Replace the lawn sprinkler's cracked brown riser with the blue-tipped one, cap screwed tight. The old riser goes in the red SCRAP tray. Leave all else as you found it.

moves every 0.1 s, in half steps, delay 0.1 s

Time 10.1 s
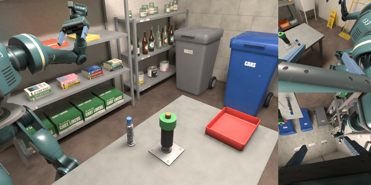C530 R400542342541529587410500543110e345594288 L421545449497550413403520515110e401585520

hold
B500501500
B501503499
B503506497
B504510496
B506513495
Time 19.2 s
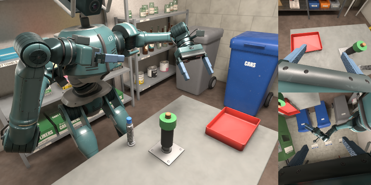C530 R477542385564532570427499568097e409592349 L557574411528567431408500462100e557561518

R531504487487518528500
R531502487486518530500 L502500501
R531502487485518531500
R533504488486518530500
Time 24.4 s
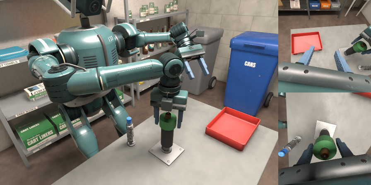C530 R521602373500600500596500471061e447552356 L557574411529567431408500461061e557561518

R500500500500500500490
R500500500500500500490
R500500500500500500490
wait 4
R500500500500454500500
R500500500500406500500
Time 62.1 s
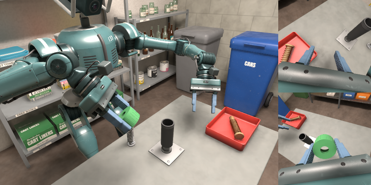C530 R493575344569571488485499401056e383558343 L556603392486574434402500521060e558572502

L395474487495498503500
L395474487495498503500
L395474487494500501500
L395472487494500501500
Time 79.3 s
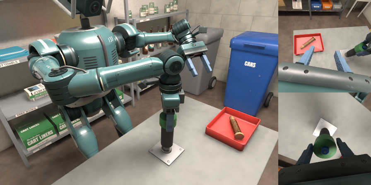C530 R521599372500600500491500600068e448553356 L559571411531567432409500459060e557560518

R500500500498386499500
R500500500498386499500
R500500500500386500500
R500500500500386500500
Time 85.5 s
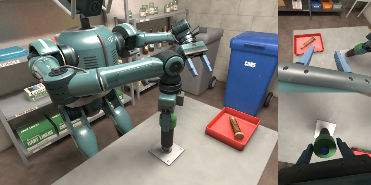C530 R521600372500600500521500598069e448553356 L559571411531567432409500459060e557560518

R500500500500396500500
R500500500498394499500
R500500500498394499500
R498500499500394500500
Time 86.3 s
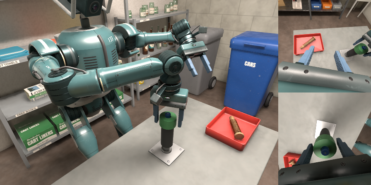C530 R521600372500600500403500524069e448554356 L559571411531567432409500459060e557560518

R500500500500394500500
R500500500500394500500
R500500500500402500500
R500500500500438500500
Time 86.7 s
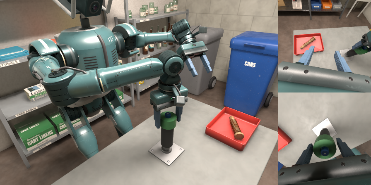C530 R521600372500600500414500450069e448554356 L559571411531567432409500459060e557560518

R500500500500476500500
hold
R500500500500500500460
R500500500500500500460
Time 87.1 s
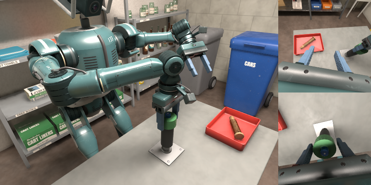C530 R521600372500600501431501428069e448554356 L559571411531567432409500459060e557560518

R500500500500500500460
R500500500500500500460
R500500500500508500490
R500500500500546500490
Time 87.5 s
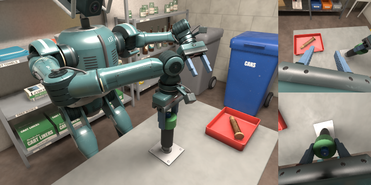C530 R521600372500600501431501428057e448554356 L559571411531567432409500459060e557560518

R500500500500588500490
R500500500500610500500
R500500500500614500500
R500500500500614500500
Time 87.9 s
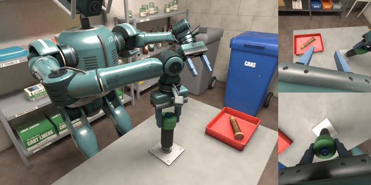C530 R521600372500600500404500472057e448554356 L559571411531567432409500459060e557560518

R500500500500614500500
R500500500500616500500
R500500500502616501500
R501500498502614501500
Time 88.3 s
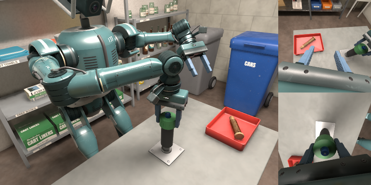C530 R521600372500600500415501553057e447554356 L559571411531567432409500459060e557560518

R501500498502614501500
R501500498502614501500
R501500498501616498500
R501500498501616498500
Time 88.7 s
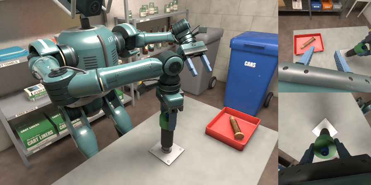C530 R521600372500600499481501598057e448554356 L559571411531567432409500459060e557560518

R501500498501616498500
R501500498501614498500
R503500497501614498500
R503500497501616498500
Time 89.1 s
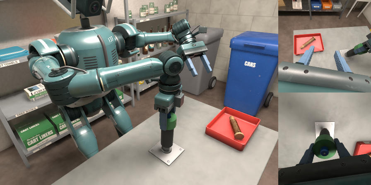C530 R521600372500600499560501580057e448554356 L559571411531567432409500459060e557560518

R503500497501616498500
R503500497501614498500
R503500497501614498500
R500500497501616498500
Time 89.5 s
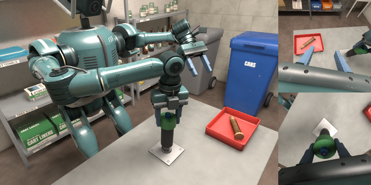C530 R521600372499600500600501509057e448554356 L559571411531567432409500459060e557560518

R500500497500616497500
R500500497500614497500
R500500497498606499500
R500500497498568499500
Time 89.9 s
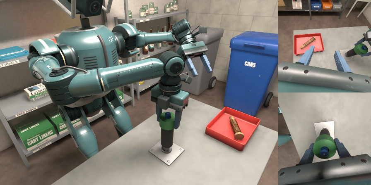C530 R521600372499600500573501432057e448554356 L559571411531567432409500459060e557560518

R500500497498528499500
hold
hold
R500500497498456499512
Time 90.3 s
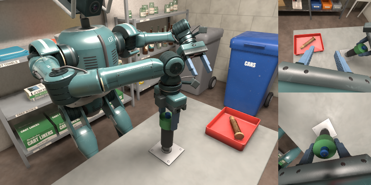C530 R521600372499600500549501413057e448554356 L559571411531567432409500459060e557560518

R500500497498414499500
R498500499500396500500
R500500500500396500500
R502500501500394500500
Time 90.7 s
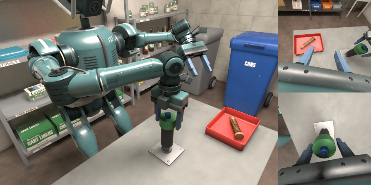C530 R521600372500600500584500446069e448554356 L559571411531567432409500459060e557560518

R502500501498394499500
R500500500498396499500
R498500499500396500500
R500500500500394500500
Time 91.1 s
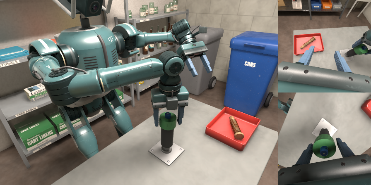C530 R521600372500600500598500520069e448554356 L559571411531567432409500459060e557560518

R500500500500394500500
R500500500500394500500
R500500500500394500500
R500500500500394500500
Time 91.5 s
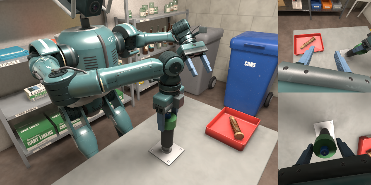C530 R521600372500600500557500582069e448554356 L559571411531567432409500459060e557560518

R500500500500396500500
R500500500500396500500
R500500500500394500500
R500500500500394500500
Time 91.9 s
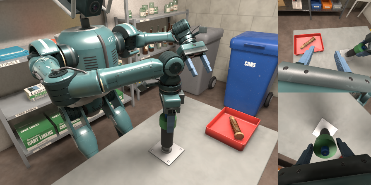C530 R521600372500600500484500599069e448554356 L559571411531567432409500459060e557560518

R500500500500394500500
R500500500500396500500
R500500500500394500500
R500500500500394500500
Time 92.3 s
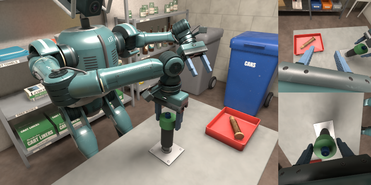C530 R521600372500600500420500560069e448554356 L559571411531567432409500459060e557560518

R500500500500402500500
R500500500500438500500
hold
hold
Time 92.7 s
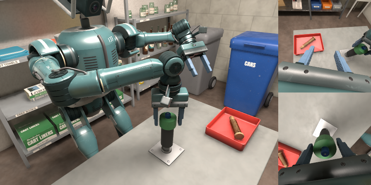C530 R521600372500600500400500499069e448554356 L559571411531567432409500459060e557560518

R500500500500500500460
R500500500500500500460
R500500500500500500460
R500500500500500500460
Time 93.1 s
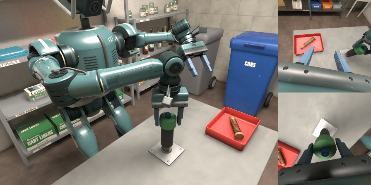C530 R521600372500600500400500497060e448554356 L559571411531567432409500459060e557560518

R500500500500500500490
R500500500500500500490
R500500500500508500490
R500500500500542500500
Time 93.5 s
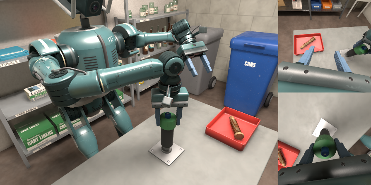C530 R521600372500600500400500498057e448554356 L559571411531567432409500459060e557560518

R500500500500580500500
R500500500500600500500
R502500501500602500500
R502500501500602500500
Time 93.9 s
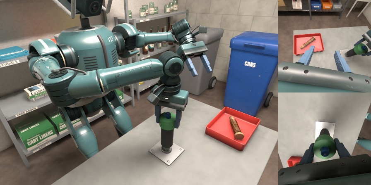C530 R521600372500600500415500552057e448554356 L559571411531567432409500459060e557560518

R503500500500602500500
R503500500500604500500
R503500500500604500500
R503500500500604500500
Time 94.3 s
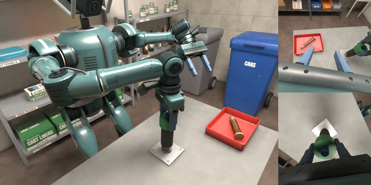C530 R521600372500600500473500596057e448554356 L559571411531567432409500459060e557560518

R501500498500604500500
R501500498500602500500
R503500497500602500500
R503500497500604500500
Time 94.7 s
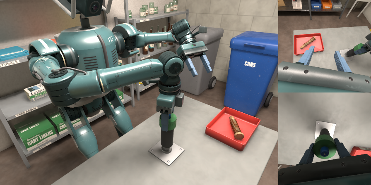C530 R521601372500600500546500589057e448554356 L559571411531567432409500459060e557560518

R503500497500604500500
R503502497500604500500
R503502497500604500500
R501502496500604500500
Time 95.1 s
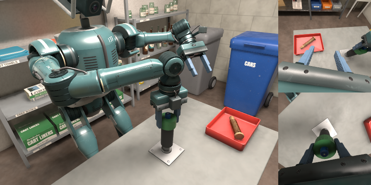C530 R521601372500600500594500534057e448554356 L559571411531567432409500459060e557560518

R501502496500604500500
R501502496500604500500
R501502496500600500500e496492499
R501500498500566500500
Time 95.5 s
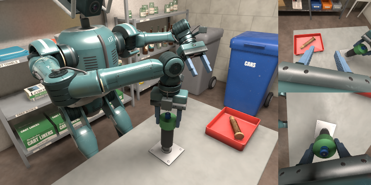C530 R521601372500600500592500462056e448554356 L559571411531567432409500459060e557560518

R501500498500530500500
hold
hold
R501500498500528500500
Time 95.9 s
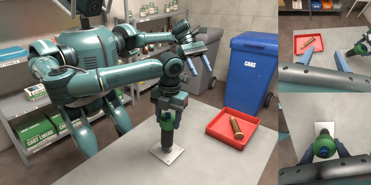C530 R521601372500600500584500447056e448553356 L559571411531567432409500459060e557560518

R501500498500550500500
R501500498500560500500
R501500498500558500500
R503500500500538500500
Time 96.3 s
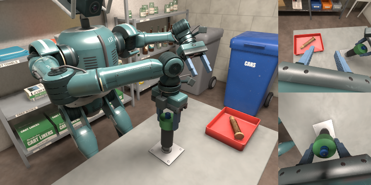C530 R521601372500600500565500424057e447553356 L559571411531567432409500459060e557560518

hold
hold
R501500498500504500516
hold
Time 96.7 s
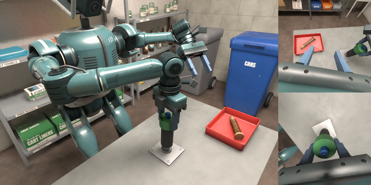C530 R521601372500600500557500418056e447553356 L559571411531567432409500459060e557560518

hold
hold
R500498500500500500518
R500488500
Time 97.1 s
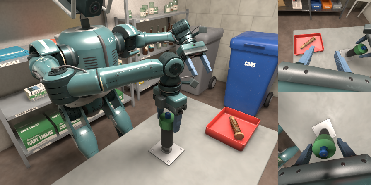C530 R521601372500600500555500417077e448553356 L559571411531567432409500459060e557560518

R499474502
R499452502
R498436499
R489434491495498496500
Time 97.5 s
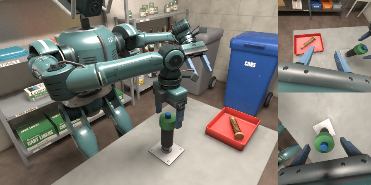C530 R521593372500600500555500417090e448550356 L559571411531567432409500459060e557560518

R478444480490494490500
R461460466485492483500
R447476454482490481500
R441482449479488478500
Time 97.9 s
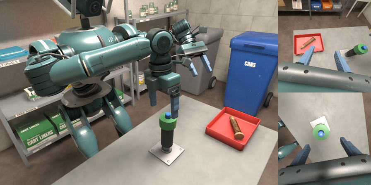C530 R515583367509599492558488420090e441544353 L559571411531567432409500459060e557560518

R442484448478486477500
R439482448478486477500
R439482448479486478500
R439482448478486477500
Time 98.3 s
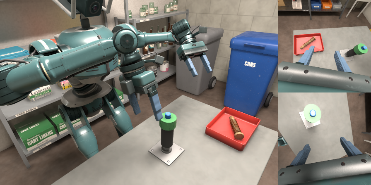C530 R502579355528594478562465429090e420545344 L559571411531567432409500459060e557560518

R441482449478486477500
R441482449478488477500
R441482449478488477500
R442480451479488478500
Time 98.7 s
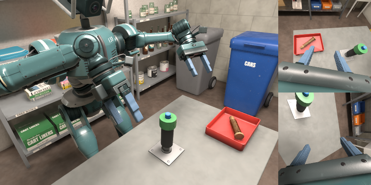C530 R490575344546582467560444443090e397548342 L559571411530567432409500459060e557560518

R446482456481488479500
R460486467484490485500
R474492479489494491500
R488496490495498496500
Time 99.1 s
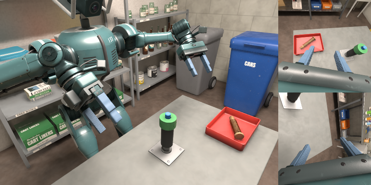C530 R480572336559571461555429456090e376553345 L559571411531567432409500459060e557560518

hold
hold
hold
hold
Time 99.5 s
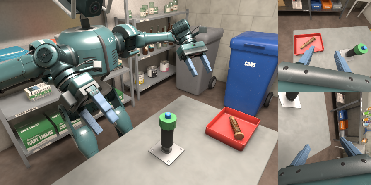C530 R479571335560569461555428457090e373554346 L559571411531567432409500459060e557560518

hold
hold
hold
hold
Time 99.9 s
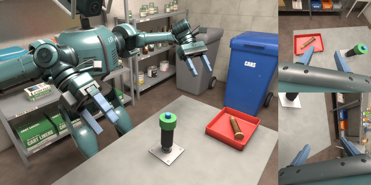C530 R479571335560570461555428457090e374554346 L559571411531567432409500459060e557560518

hold
hold
hold
hold
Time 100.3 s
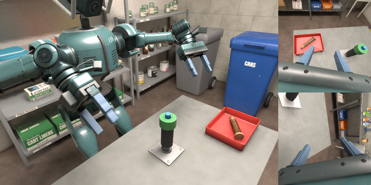C530 R479571335560570461555428457090e374554346 L559571411531567432409500459060e557560518

done
